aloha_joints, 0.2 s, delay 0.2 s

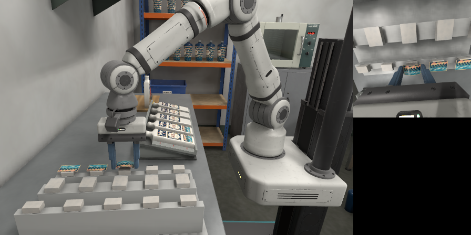R joints -31 28 96 0 57 -64, 529 284 57, 0 0 -100, 100 9 0, 46. Torso joints 398. Base. Camera 405 809 383, -1 -94 -35, -100 0 2
[-0.545, 0.485, 1.673, -0.001, 0.988, -1.115, 0.42, 0.398, 0.000, 0.000, 0.000]

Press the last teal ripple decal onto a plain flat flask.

[-0.528, 0.332, 1.832, 0.006, 0.950, -0.922, 0.42, 0.398, 0.000, 0.000, 0.000]
